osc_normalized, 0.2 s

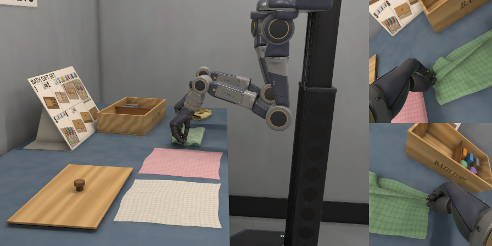R 414 -112 28, -18 16 -97, 96 -19 -21, 0, tips 15 50 123, 22 56 127, 3 51 126, -12 48 122, -28 50 109. L 397 117 27, -21 -10 -97, -98 0 21, 0, tips 15 -45 124, 23 -49 125, 8 -52 127, -13 -48 122, -28 -50 109. Base. Camera 261 1563 475, 9 -96 -26, -100 -10 2

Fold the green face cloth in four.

[0.002, 0.000, 0.002, 0.000, 0.000, 0.000, 0.66, -0.014, -0.233, 0.064, 0.009, 0.165, 0.040, -0.003, 0.121, 0.025, -0.001, 0.098, -0.003, -0.001, 0.097, 0.001, 0.002, 0.000, -0.001, 0.000, 0.000, 0.000, 0.66, -0.013, 0.228, 0.065, 0.015, -0.157, 0.031, -0.006, -0.133, 0.015, -0.004, -0.104, 0.003, 0.003, -0.094, -0.002, 0.000, 0.000, 0.000]
